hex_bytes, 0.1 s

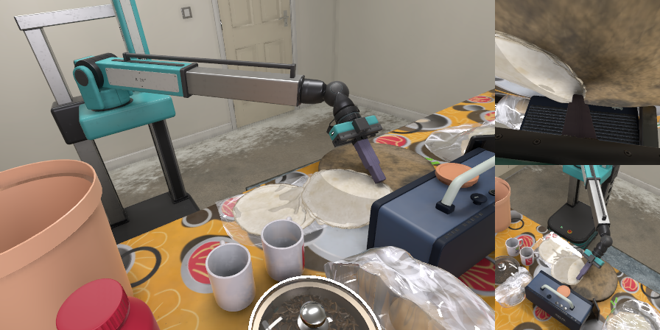R 287 445 639, 24 64 -73, 95 0 31, 0. Camera 1246, -6 50 87, 99 12 0

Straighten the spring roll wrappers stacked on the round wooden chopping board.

800800800800800800FD4
